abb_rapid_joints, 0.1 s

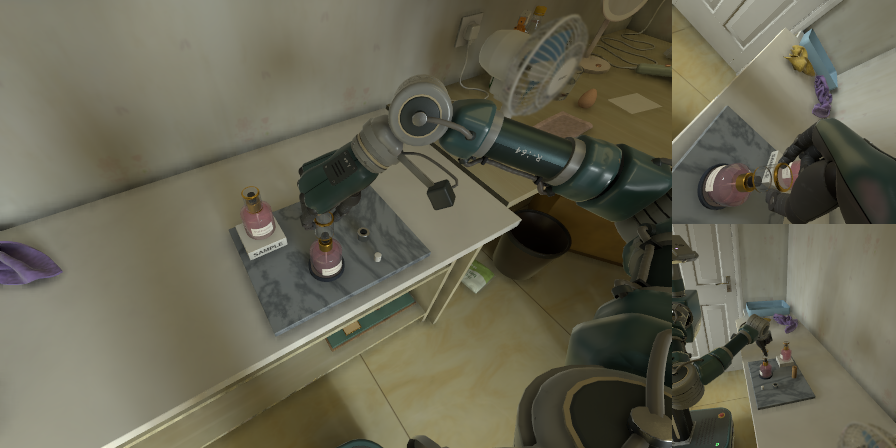R joints 64 70 -56 123 -75 63 128, 433 -138 155, 28 7 -96, -7 100 5, 16, tips 15 24 124, 15 65 125, 7 45 63, -11 43 55, -22 42 50. Torso joints 585. Camera 123 -33 541, 59 -24 -77, -38 -92 0
MoveAbsJ [63.8,70.0,-56.5,123.3,-74.8,63.1,128.4], vmax, fine, tool0;
g_MoveTo 16.4;
Set_thumb [15.3,23.9,123.9];
Set_index [15.5,65.1,125.1];
Set_middle [6.8,45.4,62.8];
Set_ring [-10.5,43.4,55.5];
Set_little [-22.2,41.9,50.4];
Set_torso [584.7];

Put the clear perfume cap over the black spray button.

MoveAbsJ [63.1,70.1,-56.8,123.1,-75.1,62.6,127.7], vmax, fine, tool0;
g_MoveTo 1.2;
Set_thumb [15.9,35.2,121.4];
Set_index [16.2,54.9,122.1];
Set_middle [6.8,44.7,63.5];
Set_ring [-10.3,42.9,55.7];
Set_little [-21.6,41.4,50.6];
